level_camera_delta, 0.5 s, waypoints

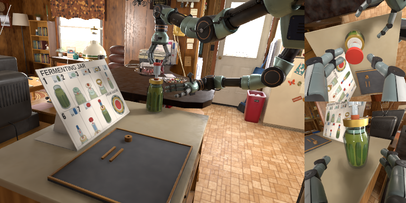R 129 293 1096, -93 23 -29, -30 0 95, 115, tips 0 -67 145, 12 65 147, -12 65 147. L 38 132 1072, -2 100 -2, 82 1 -58, 53, tips 0 36 145, 12 -35 147, -12 -35 147. Base. Camera 399, 2 31 95, 100 -6 0

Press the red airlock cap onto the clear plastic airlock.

R500500500500500500501t500499500i500501500m500500500 L471471478501500498516t500511500i500490500m500489500 B500500500
